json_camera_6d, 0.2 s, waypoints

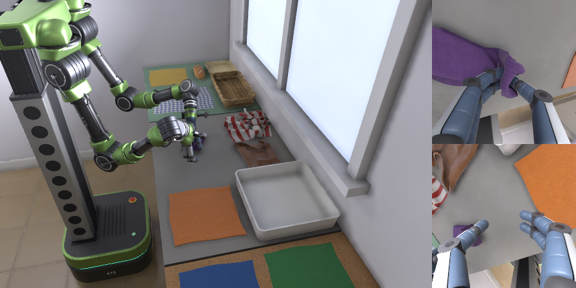R -79 34 1328, 29 63 72, -27 77 -57, 53, tips 0 -35 145, 12 35 146, -12 34 146. L -113 -25 1531, 3 93 37, 7 37 -93, 0, tips 0 12 146, 12 -5 148, -12 -4 147. Base. Camera 975, -1 -80 -60
{"right": {"position": [-0.079, 0.034, 1.328], "rotation": [0.919, 0.028, -0.394, -0.269, 0.773, -0.574], "gripper": 0.053, "thumb": [0.000, -0.035, 0.145], "index": [0.012, 0.035, 0.146], "middle": [-0.012, 0.034, 0.146]}, "left": {"position": [-0.113, -0.025, 1.531], "rotation": [0.997, -0.049, 0.054, 0.069, 0.369, -0.927], "gripper": 0.000, "thumb": [0.000, 0.012, 0.146], "index": [0.012, -0.005, 0.148], "middle": [-0.012, -0.004, 0.147]}, "base": [0.000, 0.000, 0.000]}

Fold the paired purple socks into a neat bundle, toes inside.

{"right": {"position": [-0.079, 0.036, 1.328], "rotation": [0.919, 0.029, -0.393, -0.269, 0.774, -0.573], "gripper": 0.053, "thumb": [0.000, -0.035, 0.145], "index": [0.012, 0.035, 0.146], "middle": [-0.012, 0.034, 0.146]}, "left": {"position": [-0.114, -0.067, 1.590], "rotation": [0.999, -0.021, 0.026, 0.024, -0.108, -0.994], "gripper": 0.000, "thumb": [0.000, -0.004, 0.139], "index": [0.012, 0.009, 0.142], "middle": [-0.012, 0.008, 0.141]}, "base": [0.000, 0.000, 0.000]}
